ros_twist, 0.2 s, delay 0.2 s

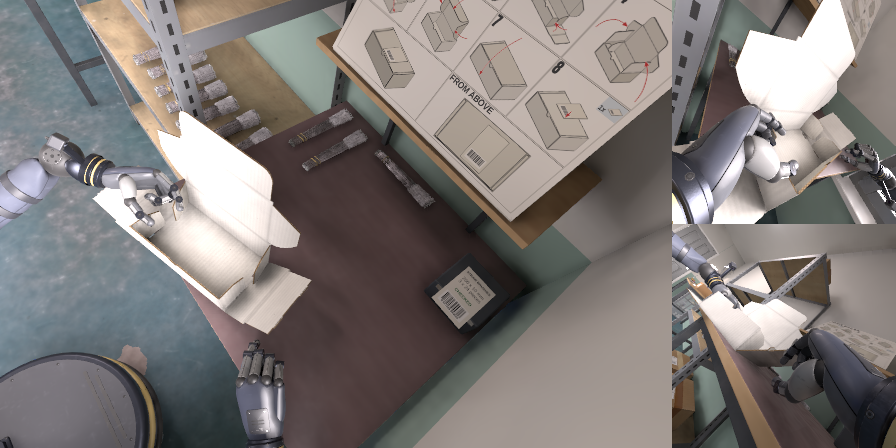R 600 -218 824, 55 66 -51, 12 54 83, 12, tips 16 27 123, 16 66 124, 6 43 73, -10 40 65, -21 39 59. L 592 119 855, 0 -97 -26, -100 0 1, 29, tips 14 -17 124, 15 -78 125, 6 -44 74, -10 -41 66, -21 -39 60. Base. Camera 582 -327 1528, 37 30 -88, 79 -61 13

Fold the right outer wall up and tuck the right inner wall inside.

right_twist: {linear: {x: -0.012, y: 0.011, z: 0.015}, angular: {x: -0.12, y: -0.01, z: 0.00}}
right_gripper: {position: 0.021}
right_thumb: {thumb_x: 0.000, thumb_y: 0.000, thumb_z: 0.000}
right_index: {index_x: 0.000, index_y: 0.000, index_z: 0.000}
right_middle: {middle_x: 0.000, middle_y: 0.000, middle_z: 0.000}
right_ring: {ring_x: 0.000, ring_y: 0.000, ring_z: 0.000}
right_little: {little_x: 0.000, little_y: 0.000, little_z: 0.000}
left_twist: {linear: {x: 0.000, y: 0.000, z: 0.000}, angular: {x: 0.00, y: 0.00, z: 0.00}}
left_gripper: {position: 0.033}
left_thumb: {thumb_x: 0.009, thumb_y: 0.005, thumb_z: 0.004}
left_index: {index_x: 0.000, index_y: 0.000, index_z: 0.000}
left_middle: {middle_x: 0.000, middle_y: 0.000, middle_z: 0.000}
left_ring: {ring_x: 0.000, ring_y: 0.000, ring_z: 0.000}
left_little: {little_x: 0.000, little_y: 0.000, little_z: 0.000}
cmd_vel: {linear: {x: 0.000, y: 0.000}, angular: {z: 0.00}}
